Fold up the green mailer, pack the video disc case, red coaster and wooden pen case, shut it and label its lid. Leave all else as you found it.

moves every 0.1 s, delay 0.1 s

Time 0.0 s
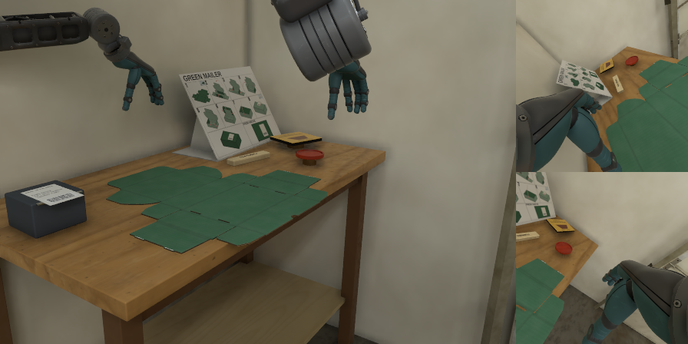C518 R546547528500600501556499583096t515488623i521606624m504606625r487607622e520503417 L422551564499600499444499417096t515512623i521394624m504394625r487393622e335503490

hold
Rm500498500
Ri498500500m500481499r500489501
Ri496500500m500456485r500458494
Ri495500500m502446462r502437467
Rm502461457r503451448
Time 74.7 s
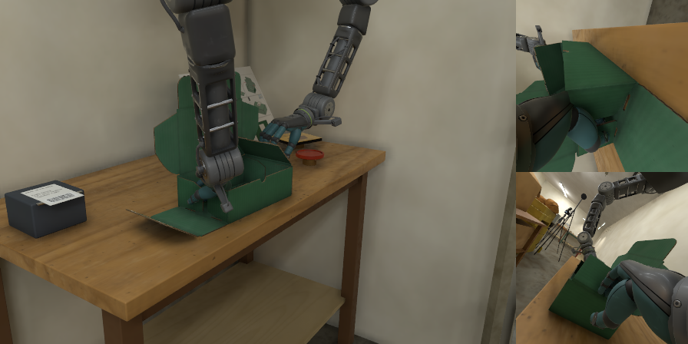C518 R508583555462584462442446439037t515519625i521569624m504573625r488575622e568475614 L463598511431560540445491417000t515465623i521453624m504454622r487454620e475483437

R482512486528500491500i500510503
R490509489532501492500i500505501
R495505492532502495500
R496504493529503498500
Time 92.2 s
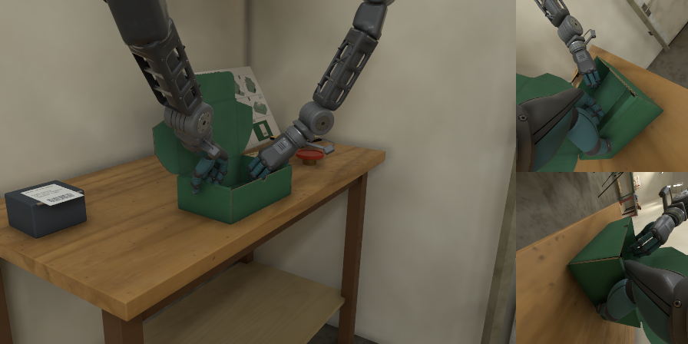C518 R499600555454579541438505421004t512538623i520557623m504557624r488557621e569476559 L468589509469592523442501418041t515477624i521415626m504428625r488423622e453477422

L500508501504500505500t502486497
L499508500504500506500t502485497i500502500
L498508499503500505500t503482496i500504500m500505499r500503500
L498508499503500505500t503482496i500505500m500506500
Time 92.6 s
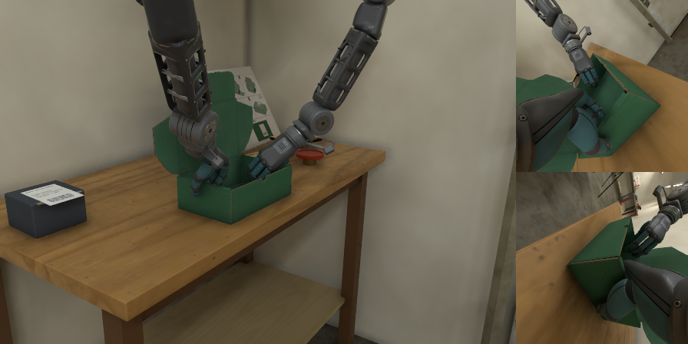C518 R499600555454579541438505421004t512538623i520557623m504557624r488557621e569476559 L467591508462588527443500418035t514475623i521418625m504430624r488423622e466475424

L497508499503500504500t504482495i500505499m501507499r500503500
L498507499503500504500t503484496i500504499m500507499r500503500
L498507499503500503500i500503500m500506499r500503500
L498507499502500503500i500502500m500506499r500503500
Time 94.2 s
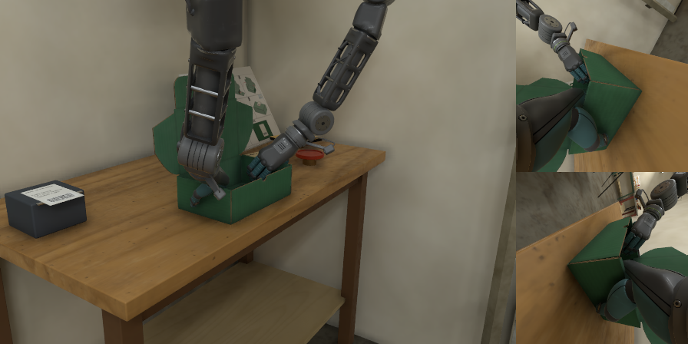C518 R499600555454579541438505421004t512538623i520557624m504557624r488557621e569476559 L465598507450579537443502418022t512465623i520426625m503430626r488432621e482478436

hold
hold
L496507496t506475490i500509498m501515496
L496506497t508466483i500516496m501518494
L496504497t508465482i500516496
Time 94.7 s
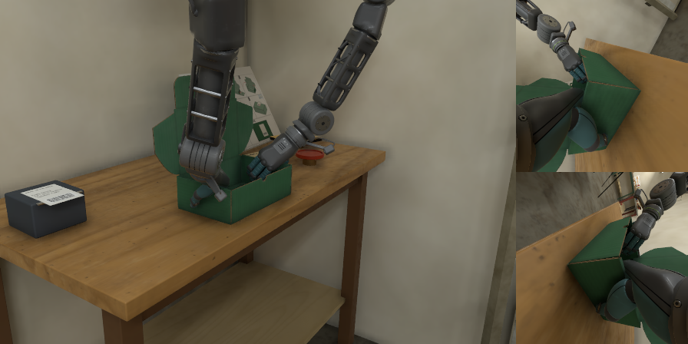C518 R499600555454579541438505421004t512538623i520557624m504557624r488557621e569477559 L465599507450578536443501418022t512465623i520426625m503430626r488432621e482478436

L497502498t508465482i500516496m502519494r500501500
L498501498
L499499499
L500498500
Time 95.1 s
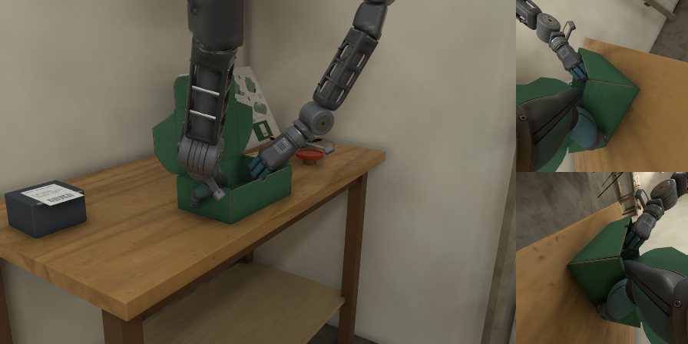C518 R499600555454579541438505421004t512538623i520557624m504557624r488557621e569477559 L464598506449579535443500418015t513461622i521430624m504433625r488432621e482477436

L501498501t506468482i500511497m500517495r500503500
Lt505468482r500504500
Lt505468482m500514495r500504500
Lm501514495r500503500
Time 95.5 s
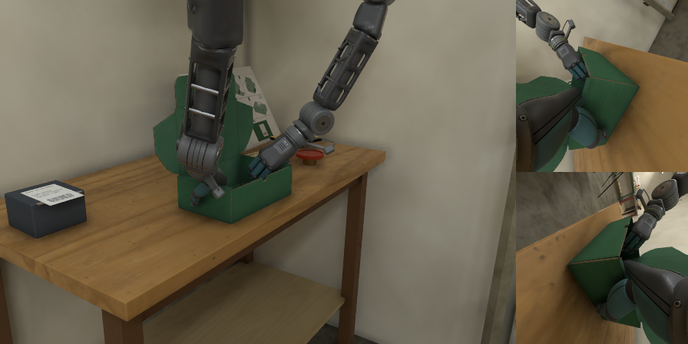C518 R499600556454579541439505421004t512538623i520557624m504557624r488557621e569476559 L464598506449579534443499418004t514458621i521438622m504439625r488435621e482477435

L502499502
Lt505468481
L502500502t504471484i500504499r500505498
L502501502t504472485i500503499
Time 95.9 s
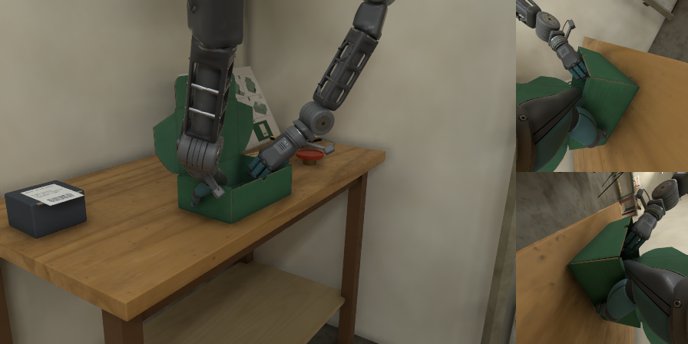C518 R499600556454579541439505421004t512538623i520557624m504557624r488557621e569476559 L464598506449579534443499418004t514457622i521438623m504439625r488437622e482477435

L501503501t503474487i500502500m501513495
L501504501r501503499
L500506501i500501500m500512496
L500508501t504474487
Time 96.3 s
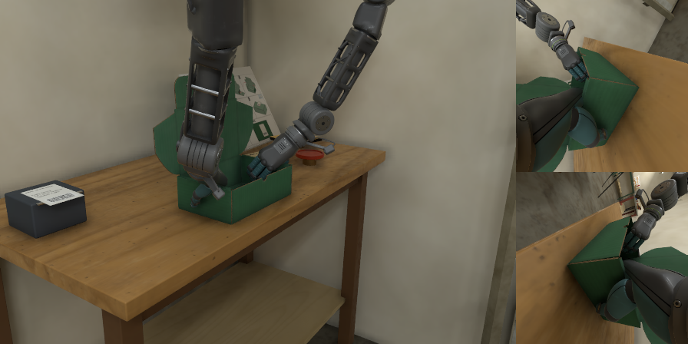C518 R499600555454579541439505421004t512538623i520557623m504557624r488557621e569476559 L464599506449579534443499418004t513458622i521438623m505439625r488438621e482477435

Rt505526488m500496498 L500509500t506475488i500503499r500503499
L499510500
L499511500m501511495
Lt507476488
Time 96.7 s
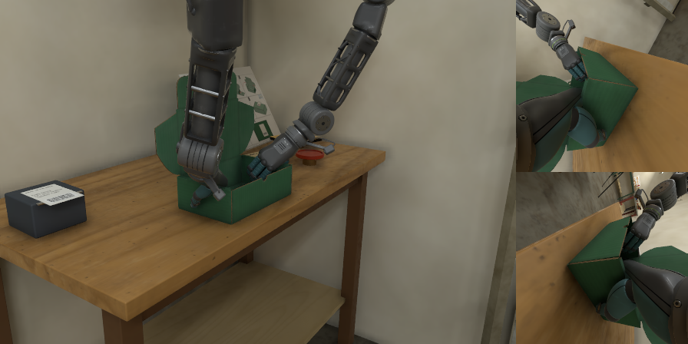C518 R499600555454579541438505421004t512538623i520557623m504557624r488557621e569476559 L464599506450580534444500417004t511458622i521439623m503439626r488439621e482477436

hold
hold
L498509500
hold
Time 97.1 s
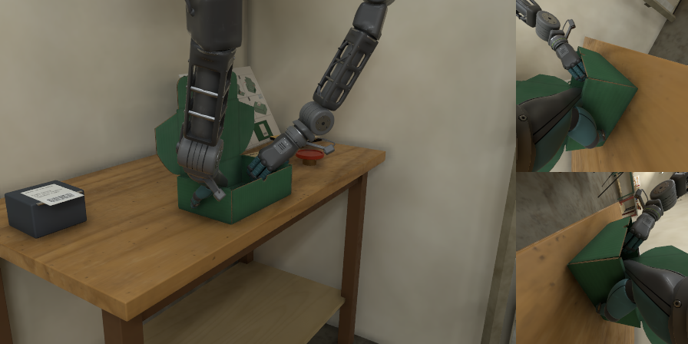C518 R499600555454579541438505421004t512538623i520557623m504557624r488557621e569476559 L465599506450580534444500417004t511458622i521439623m503440625r488439621e481478436

Rt504521491i500494498m500497499r500499500 Lt506480492i500501500m501509497
R499499498t501508497i500498499m500499499 L498508500t502492498m500503499r500501500
R499498498t500499500i500501500m500501500r500501500 L498507500t500501500i500499500m500499500r500499500
R499497499t500497500i500503500m500503500r500503500 L498506500t500502500i500497500m500497500r500497500
R499496499t500496500i500505500m500505500r500505500 L498503499501501502500t500504500i500495501m500495500r500494500
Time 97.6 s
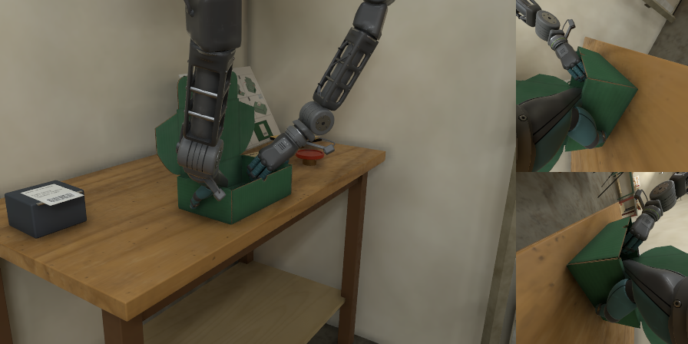C518 R499600555454579541439505421008t512535624i520558624m504558624r488558621e570476559 L465600506451580534444500417007t510461623i521438623m503439625r487438621e481478436

R500494500499499499500t501484500i500517501m500516501r500516500 L498501499t502520501i500483502m500484500r500485501
R501491500497499497500t502469500i500529502m500527502r500522501 L499498498500501501500t505525501i500485502r500488501
R504486501494498494500t502464501i500536502m500531502r500528502 L501493497498500498500t504516501i500492501m501491500r500492500
R506482499491498492500t502472499i501529499m500527501r500531500 L503487496496500494500i500500501
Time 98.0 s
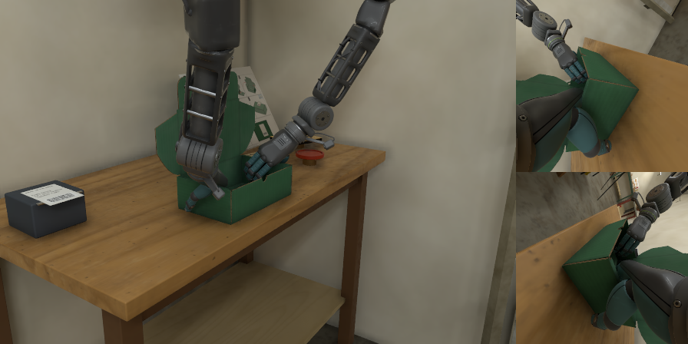C518 R499597555456581538440504420055t514511625i520582626m504581626r488578622e572475562 L465599506451581533443500418044t513482624i521422625m503424626r487424622e480478435

R506477499490499489500t501483498m500520500r500521499 L506482496494500492500
R505473499491501487500i501505498m500511499r500513498 L507479497493500491500i500501500
R505468500493503484500 L507476497491498491500
R506465501495506481500r500503500 L505473497489496493500
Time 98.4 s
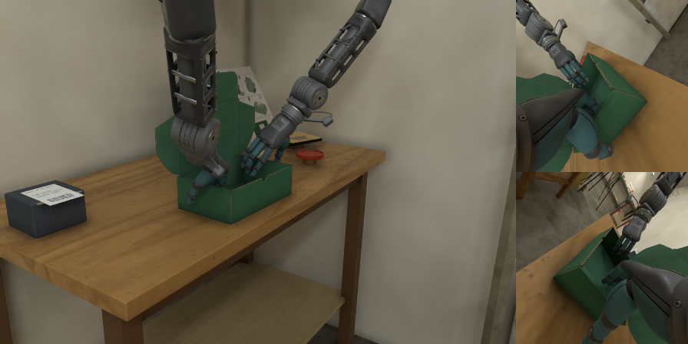C518 R502587554469591527441504420096t515488623i521601626m504605626r488605621e579472586 L468592504461588526443499418045t514484624i521424626m504423626r487423621e471474425

R509464507495509479500 L503469496486494495500
R514465513493512478500 L502467494485493495500
R518470519492513479500 L497467489484490493500
R517477520493513482500 L492469483484487491500
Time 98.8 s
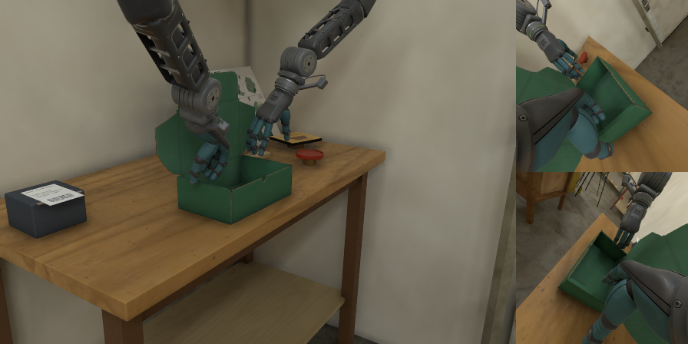C518 R508573557501598521433516427096t515488623i521601626m504606625r488607622e576467611 L469579501467594505450487414045t514484624i521424625m504423626r487423621e453470416

R511487514495508489500 L489473478485486489500
L488479478488487489500
L490488486493492493500
L496496494
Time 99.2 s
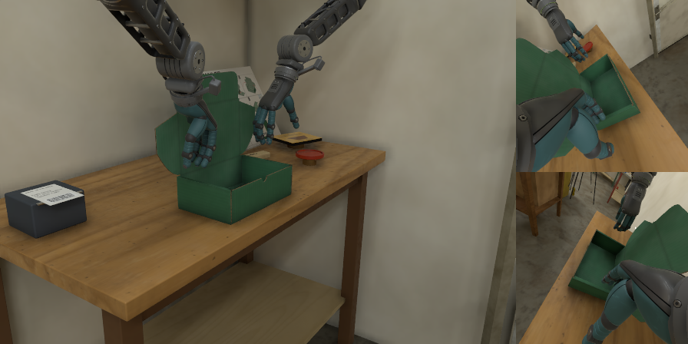C518 R512568562515598514429521433096t515488623i521601626m504606625r488607622e575462621 L465569492482597482464476410045t514484624i521424625m504423626r487423621e441464412

hold
L500501500500500500500
hold
R500500500
R501500508500504499500
